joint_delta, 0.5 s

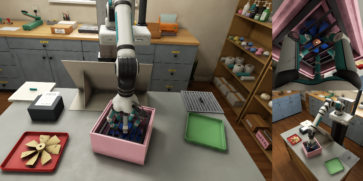R joints -1 55 75 -1 46 114, 719 10 92, 5 -1 -100, -38 -92 0, 65, tips 0 -40 146, 35 -12 146, 24 33 147, -24 33 146, -36 -12 146. Torso joints 804. Base. Camera 1216 -33 599, -82 13 -56, 13 99 5

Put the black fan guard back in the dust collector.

R500503502495499503485t500505498i500503499m497493498r503494498l500503500 B500500500
